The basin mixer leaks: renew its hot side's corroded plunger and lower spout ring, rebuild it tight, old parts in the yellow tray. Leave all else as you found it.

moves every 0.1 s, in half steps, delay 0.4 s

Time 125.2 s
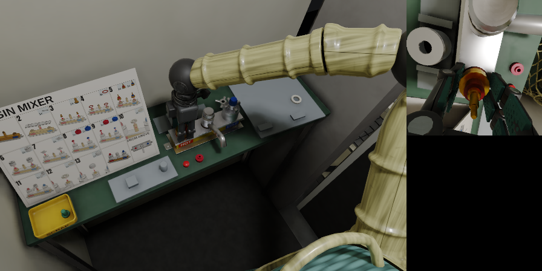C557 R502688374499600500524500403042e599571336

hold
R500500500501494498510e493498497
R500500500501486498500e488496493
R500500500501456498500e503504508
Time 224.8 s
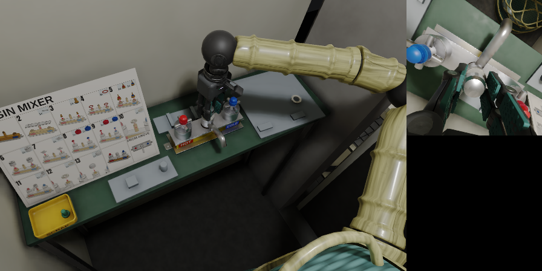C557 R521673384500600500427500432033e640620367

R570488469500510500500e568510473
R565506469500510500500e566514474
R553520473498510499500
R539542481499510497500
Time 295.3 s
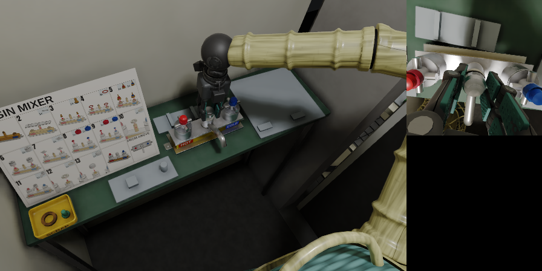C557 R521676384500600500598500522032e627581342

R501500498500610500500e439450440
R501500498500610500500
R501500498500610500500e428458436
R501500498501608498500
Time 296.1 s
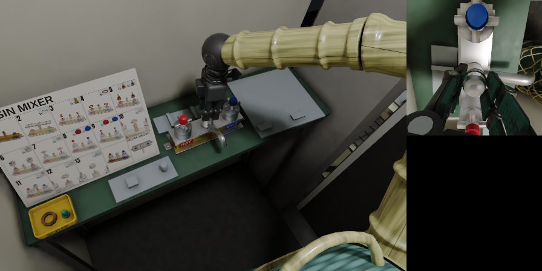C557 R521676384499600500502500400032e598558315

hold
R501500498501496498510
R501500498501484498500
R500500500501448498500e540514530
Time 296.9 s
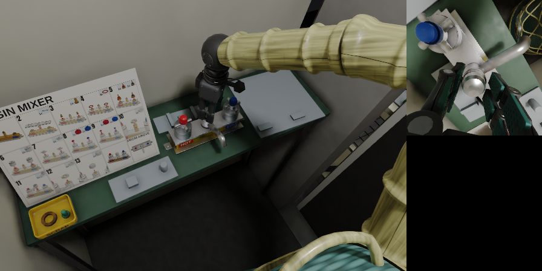C557 R521676384500600500461500408042e591555310

R500500500500392500500
R502500501498394499500e563550560
R498500499498394499500
R498500499500394500500e550554553
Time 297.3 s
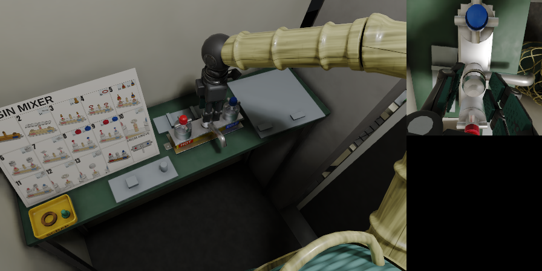C557 R521676384500600500542500409042e611564325

R498500499500394500500
R500500500500394500500e542556548
R498500499500394500500
R500502500500392500500e531552542
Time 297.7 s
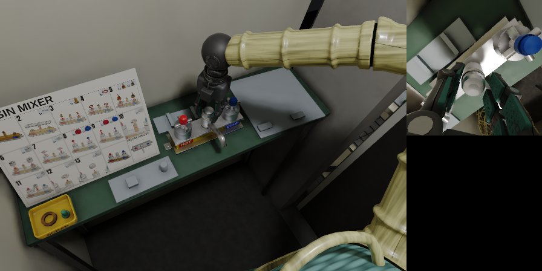C557 R521676384500600500595500470042e623575338

R499500497500392500500
R501500498500394500500e525552535
R498500499500394500500
R500502500498394499500e518548532
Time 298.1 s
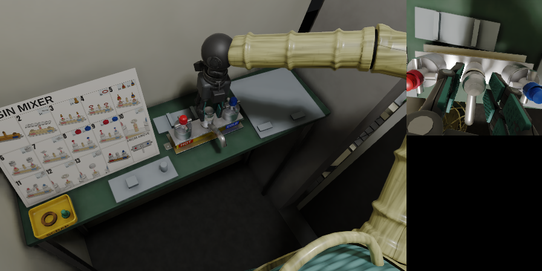C557 R521675384500600500587500549042e631587347

R498500499500394500500
R498500499500394500500e513544527
R501500498500396500500
R500500500500394500500e510544525
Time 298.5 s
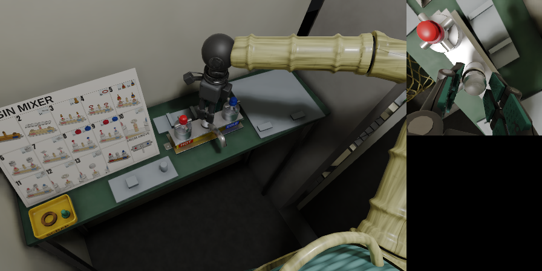C557 R521675384500600500533500595042e635595353

R498500499500394500500
R498502499500394500500e507540522
R498500499500394500500
R500500500500394500500e505538519
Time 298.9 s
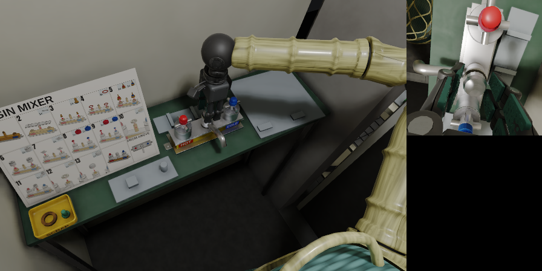C557 R521675384500600500445500583042e639607360

R500500500500398500500
R500502500500398500500e502536516
R500500500500400500480
R498500499500430500500
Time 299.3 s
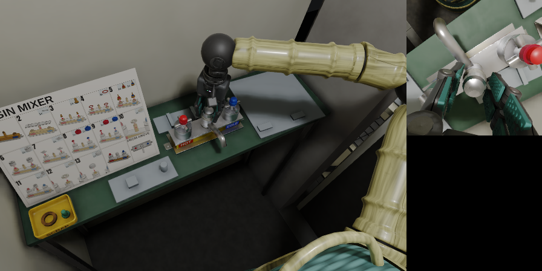C557 R521675384500600500401500517042e640616365

R498498499500470500500
R501500498500526500500e498496499
R501500498500576500500
R501500498500598500500e497470486
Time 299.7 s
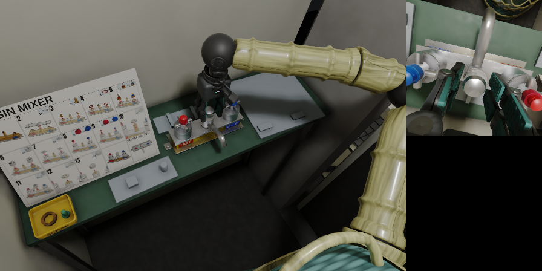C557 R521675384500600500413500451040e640621367

R501500498500604500500
R501500498500606500500e496466483
R501500498498604499500
R501500498498604499500e494466483
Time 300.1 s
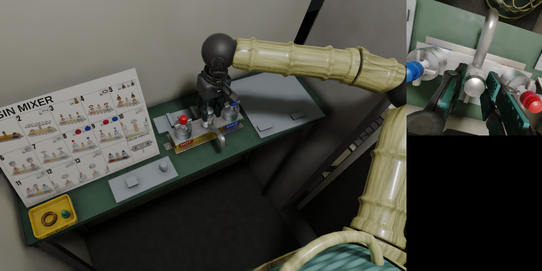C557 R521675384500600500404500472032e640618366

R501500498500606500500
R501500498500608500500e491462479
R501500498498608499500
R501500498498610499500e488458476
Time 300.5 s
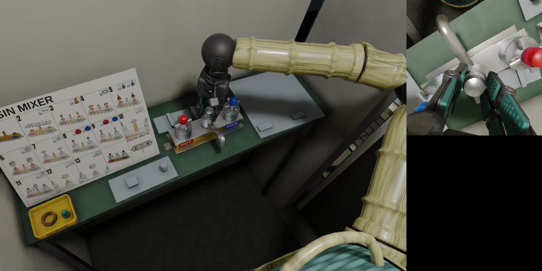C557 R521676384500600500408500540032e639612363

R501500498498610499500
R501500498498610499500e485456473
R501500498498610499500
R501500498498610499500e480454469
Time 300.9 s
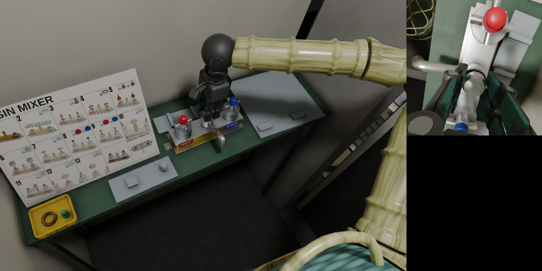C557 R521676384500600500465500594032e638604358

R501500498498610499500
R501500498498610499500e473450464
R501500498498612499500
R501500498497610501500e469450458
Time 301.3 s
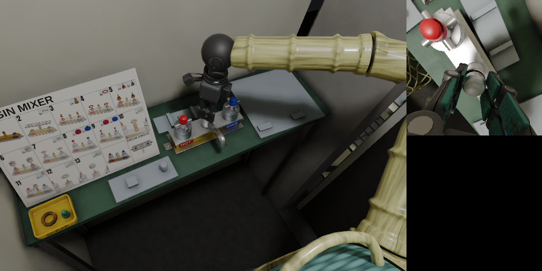C557 R521676384500600501555500583032e633591350

R501500498499610502500e465452457
R501500498500608500500
R501500498500608500500e455450451
R501500498500610500500
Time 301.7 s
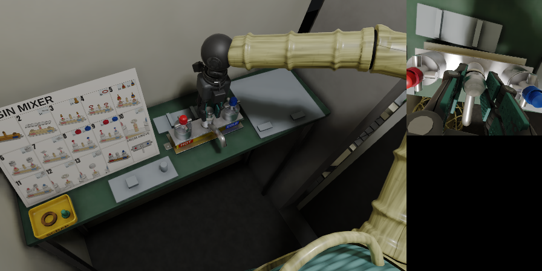C557 R521676384500600500597500525032e628582344

R501500498500610500500e442450444
R501500498500610500500
R501500498500610500500e430454437
R501500498501608498500e426460437
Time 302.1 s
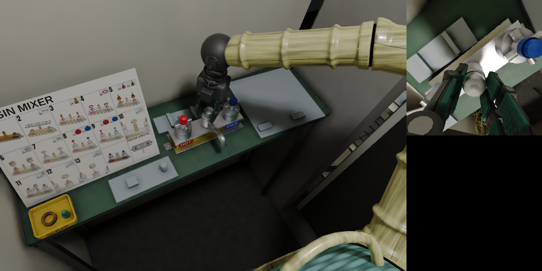C557 R521676384500600500584500445032e619571334

R501500498501608498500
R501500498501588498500e430474448
R501500498501546498500
hold
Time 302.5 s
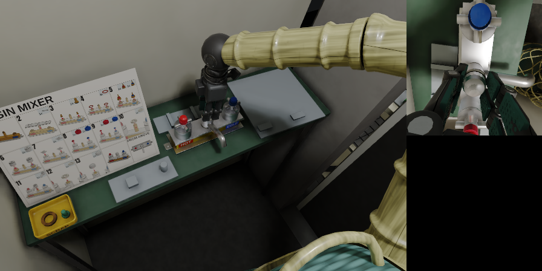C557 R521676384500600500516500401032e605561321

hold
R500500500501496498510
R500500500501486498500
R501500498500450500500
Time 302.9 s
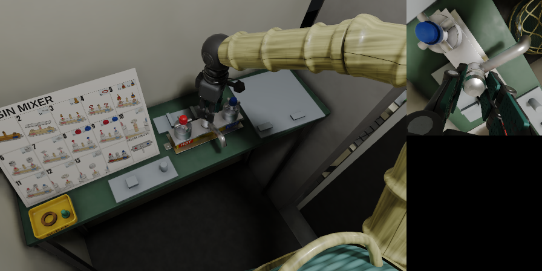C557 R521676384500600500456500410032e592556311

R500500500500412500500e567526549
R502500501500396500500e577536562
R500500500500394500500e574540563
R498500499500392500500
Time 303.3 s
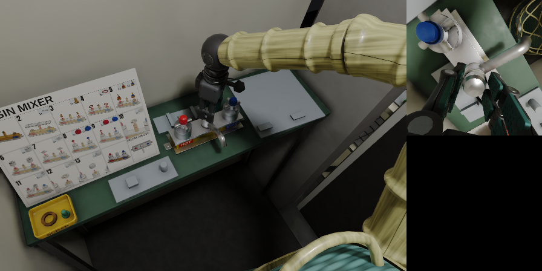C557 R521676384500600500461500408043e593556312

R500500500500394500500e563548558
R500500500500394500500e561552558
R500500500500394500500e556554556
R498500499500394500500
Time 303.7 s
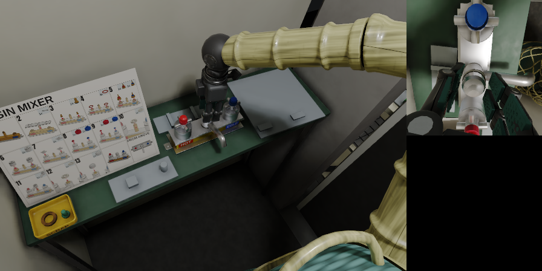C557 R521676384500600500543500410042e612565327

R498500499500392500500e542554548
R500500500500394500500
R500502500500394500500e534554545
R499500497500394500500
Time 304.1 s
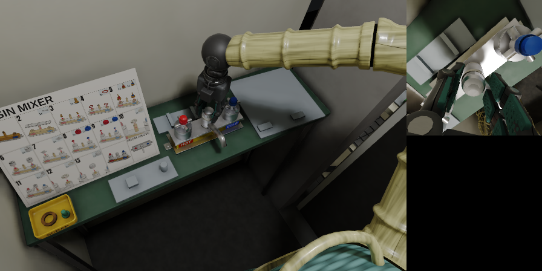C557 R521676384500600500592500460042e622574336

R498500499500394500500e524552537
R498500499500394500500
R500502500500394500500e519550533
R500500500500392500500
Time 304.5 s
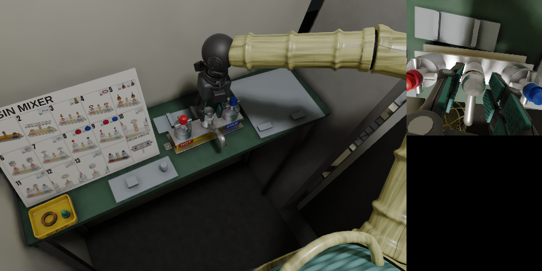C557 R521676384500600500587500550042e632588348

R500500500500394500500e515546529
R498500499500396500500
R499502497500394500500e510544525
R501500498500394500500
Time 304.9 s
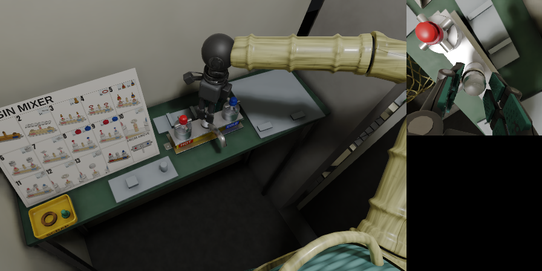C557 R521676384500600500533500594042e635596354

R500500500500392500500e509540523
R498498499500394500500
R498500499500398500500e505538521
R498500499500400500500
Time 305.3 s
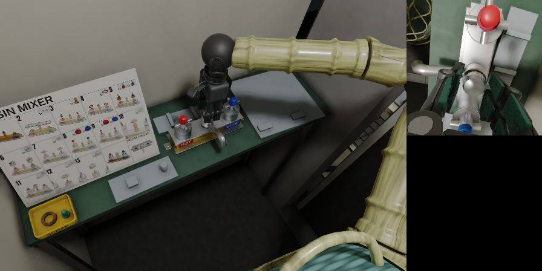C557 R521676384500600500454500589042e638606359

R500502500500398500500e504536517
R498500499500400500500
R500500500500400500480e502534516
R500500500500426500500
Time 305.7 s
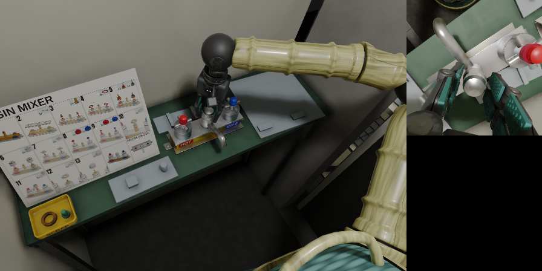C557 R521675384500600500404500528042e640614364

R500502500500466500500
R500500500500520500500
R500500500500572500500e497480490
R500500500500598500500
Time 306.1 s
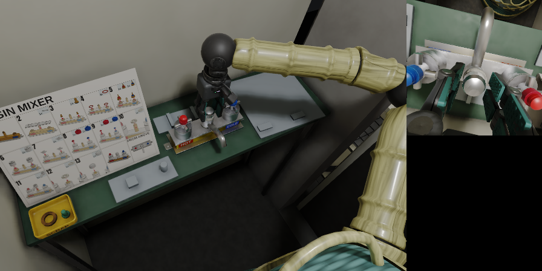C557 R521675384500600500412500452040e640622368

R500502500500604500500e499470485
R500502500500606500500
R500500500500602500500e496466483
R500502500500604500500
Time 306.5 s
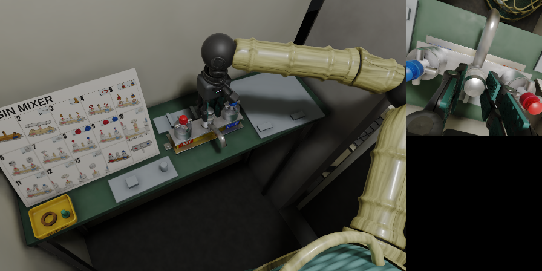C557 R521676384500600500408500462032e640621367

R500502500500602500500e495464481
R500502500500604500500
R500502500500604500500e493464480
R501502498500602500500
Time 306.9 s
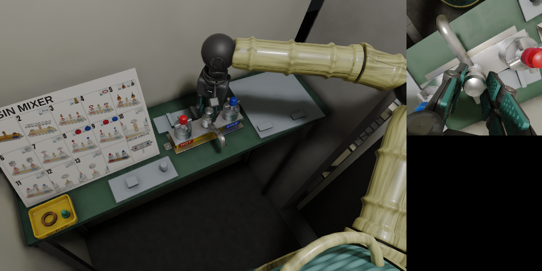C557 R521676384500600500412500548032e639611362

R501502498500606500500e488460476
R501502498498608499500
R501502498498608499500e485456473
R501502498498608499500
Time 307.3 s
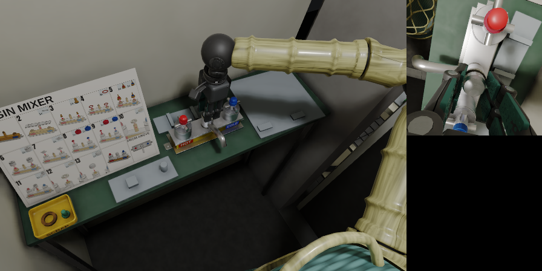C557 R521676384500600500472500596032e637602358

R501502498498610499500e479452466
R501502498498610499500e477454465
R501502498498608499500
R501502498498608499500e470450461
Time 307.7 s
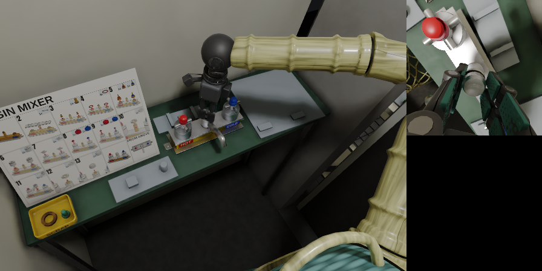C557 R521676385500600500552500585032e634592351

R501502498500608500500
R501502498500608500500e463450456
R501502498500610500500
R501502498500608500500e452448447
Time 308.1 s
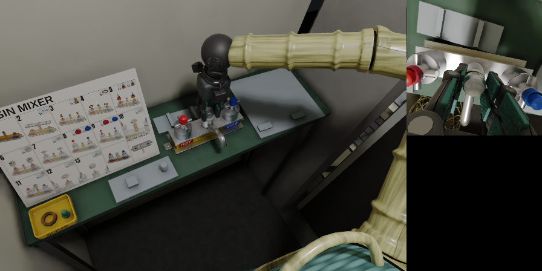C557 R521676385500600500598500518032e627581343

R501502498500608500500
R499502497500608500500e437450442
R499502497500608500500
R499502497500608500500e426456437
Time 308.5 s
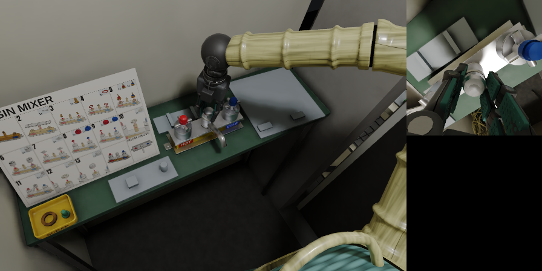C557 R521676385500600500586500449032e620573335

R501502498501608498500e423462438
R500502500501594498500
R500502500501554498500
hold
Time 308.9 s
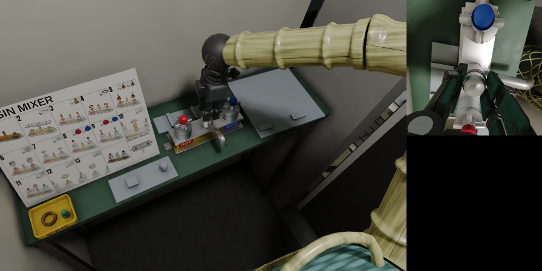C557 R521676384499600500520500402032e607562323

hold
R500500500501496498510
R500500500501484498500e513504511
R498500499501448498500
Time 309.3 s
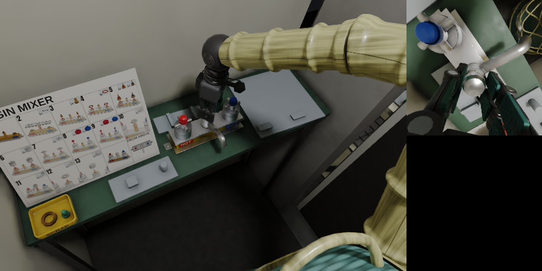C557 R521676384499600500456500410032e594556312

R500500500500412500500e565528553
R500500500500396500500
R500500500500394500500e573544562
R499500497500392500500
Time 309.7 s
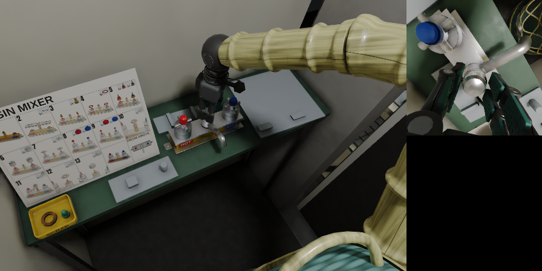C557 R521676384500600500461500408042e595556313

R500500500500394500500e563550560
R500500500500394500500
R500500500500392500500e551554556
R498500499498392499500e548558555
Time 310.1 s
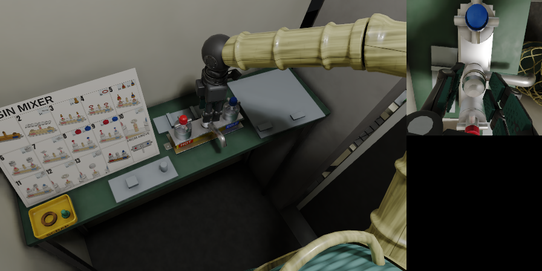C557 R521676384500600500533500406042e610564325

R500502500498394499500e539556549
R498502499500394500500e535554543
R498500499500394500500
R500500500500394500500e528550539
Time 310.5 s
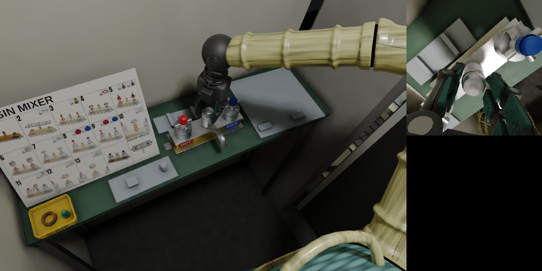C557 R521676384500600500592500460042e623575337

R500500500500394500500
R500500500500394500500e521550534
R499500497500394500500
R498502499500394500500e516548530
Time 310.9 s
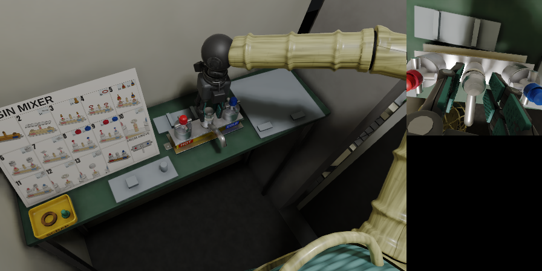C557 R521676384500600500592500540042e630586347

R498500499500394500500
R500500500500394500500e513544527
R499500497500394500500
R500502500500392500500e510542523
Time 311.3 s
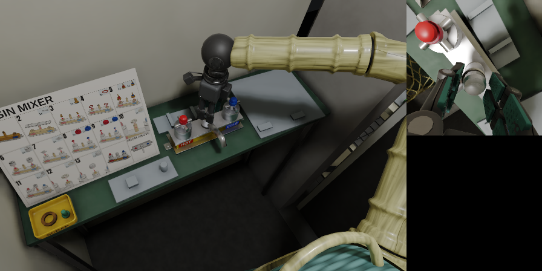C557 R521676384500600500523500597042e636600356

R498502499500392500500
R498500499500394500500e507540522
R500498500500398500500
R500500500500398500500e504536517
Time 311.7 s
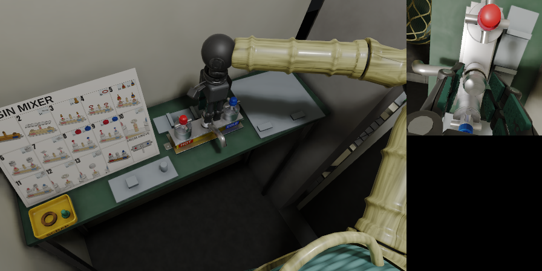C557 R521676384500600500445500584042e639609361

R499502497500398500500
R498500499500398500500e502534516
R500500500500400500480
R500502500500428500500
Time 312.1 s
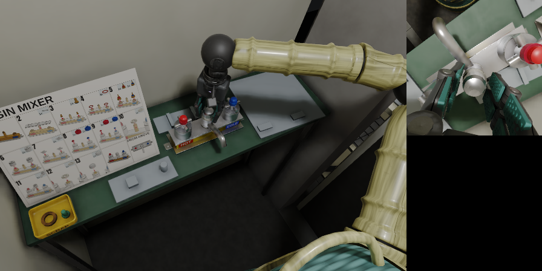C557 R521676385500600500402500518042e640617365

R500500500500466500500e500514506
R500500500500520500500
R501500498500570500500e499480491
R501500498500596500500
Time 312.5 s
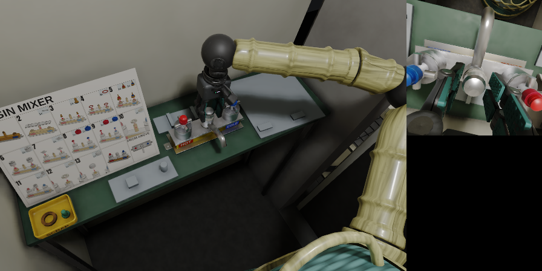C557 R521676384500600500416500446032e640623368

R500500500500604500500e495468485
R500500500498604499500
R500500500498602499500e496466483
R501500498500602500500e496468483
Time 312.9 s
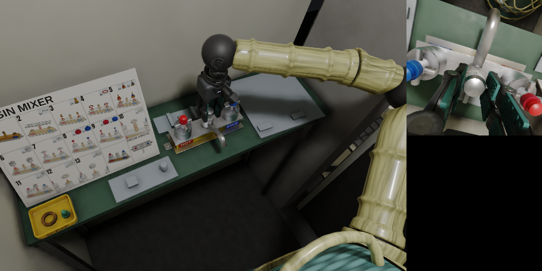C557 R521676384500600500408500461032e640622368

R501500498500602500500
R501500498500602500500e493462480
R501500498500602500500
R501500498498602499500e491462479
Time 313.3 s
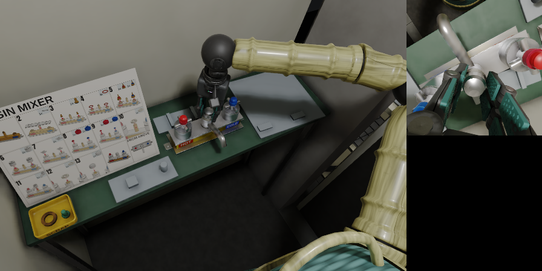C557 R521676384500600500407500537032e640614364

R501500498498602499500
R501500498498602499500e488460476
R501500498498602499500e488462476
R501500498498602499500
